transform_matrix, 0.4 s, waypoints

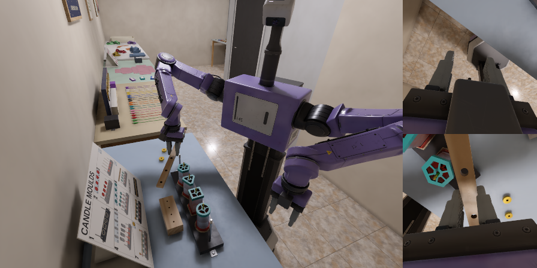R 398 -225 172, -1 -2 -100, 55 -84 1, 25. L 399 279 187, 0 0 -100, -3 -100 0, 51. Base. Camera 872 341 718, -65 -55 -52, -66 75 3
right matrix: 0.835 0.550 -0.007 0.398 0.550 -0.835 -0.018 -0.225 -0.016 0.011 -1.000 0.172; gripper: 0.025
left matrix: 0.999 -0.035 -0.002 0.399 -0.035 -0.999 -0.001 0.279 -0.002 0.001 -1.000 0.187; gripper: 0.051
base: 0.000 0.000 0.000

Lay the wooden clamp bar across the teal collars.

right matrix: 0.537 0.843 0.001 0.440 0.843 -0.537 -0.002 -0.085 -0.001 0.002 -1.000 0.174; gripper: 0.000
left matrix: 0.999 -0.035 -0.002 0.399 -0.035 -0.999 -0.002 0.280 -0.002 0.002 -1.000 0.187
